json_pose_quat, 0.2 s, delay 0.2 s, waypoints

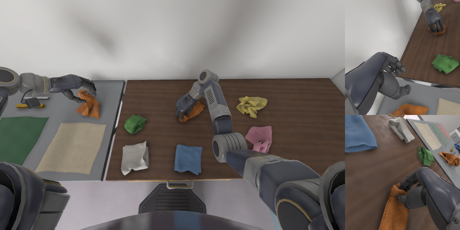R 508 -64 828, 1 -3 -100, -40 91 -3, 6, tips 15 37 124, 21 58 126, 5 57 126, -13 51 123, -27 51 109. L 496 364 1000, 15 -19 -97, -61 76 -24, 36, tips 15 -21 124, 21 -72 125, 4 -72 125, -12 -72 122, -28 -74 109. Base. Head 0 57. Camera 104 2 1470, 54 0 -84, 0 -100 0
{"right": {"position": [0.508, -0.064, 0.828], "rotation": [0.002, -0.207, 0.978, -0.015], "gripper": 0.006, "thumb": [0.015, 0.037, 0.124], "index": [0.021, 0.058, 0.126], "middle": [0.005, 0.057, 0.126], "ring": [-0.013, 0.051, 0.123], "little": [-0.027, 0.051, 0.109]}, "left": {"position": [0.496, 0.364, 1.000], "rotation": [0.040, -0.331, 0.936, -0.114], "gripper": 0.036, "thumb": [0.015, -0.021, 0.124], "index": [0.021, -0.072, 0.125], "middle": [0.004, -0.072, 0.125], "ring": [-0.012, -0.072, 0.122], "little": [-0.028, -0.074, 0.109]}, "base": [0.000, 0.000, 0.000], "head": [-0.001, 1.001]}

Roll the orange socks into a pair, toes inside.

{"right": {"position": [0.509, -0.066, 0.837], "rotation": [0.014, -0.206, 0.975, -0.077], "gripper": 0.000, "thumb": [0.020, 0.075, 0.103], "index": [0.019, 0.035, 0.115], "middle": [0.005, 0.044, 0.120], "ring": [-0.012, 0.050, 0.122], "little": [-0.028, 0.052, 0.109]}, "left": {"index": [0.021, -0.071, 0.125], "ring": [-0.012, -0.073, 0.122], "little": [-0.027, -0.074, 0.109]}, "base": [-0.001, 0.000, 0.000]}
